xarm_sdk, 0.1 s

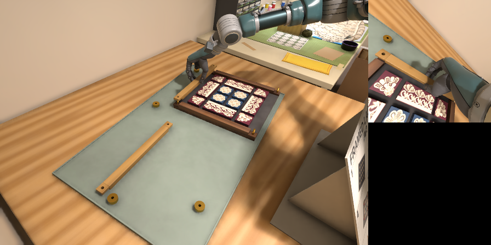R 607 -361 57, -6 2 -100, 97 -22 -7, 18, tips 14 30 124, 24 63 125, 6 63 125, -10 43 56, -22 42 51. Base. Camera 407 396 522, 23 -71 -66, -94 -34 3
arm.set_servo_cartesian([606.6, -360.5, 57.3, -176.1, -0.5, 77.2])
arm.set_gripper_position(155)
arm.move_thumb(14.1, 30.1, 124.4)
arm.move_index(23.5, 62.5, 125.1)
arm.move_middle(5.8, 62.7, 125.2)
arm.move_ring(-10.1, 43.0, 55.8)
arm.move_little(-22.0, 42.3, 50.8)
base.move(0.0, 0.0, 0.0)

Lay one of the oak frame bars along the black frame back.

arm.set_servo_cartesian([607.3, -360.5, 51.5, -176.1, -0.5, 77.2])
arm.set_gripper_position(26)
arm.move_thumb(14.8, 42.2, 121.3)
arm.move_index(22.7, 56.6, 123.3)
arm.move_middle(5.6, 56.8, 122.8)
arm.move_ring(-10.2, 43.2, 55.7)
arm.move_little(-21.7, 42.3, 50.7)
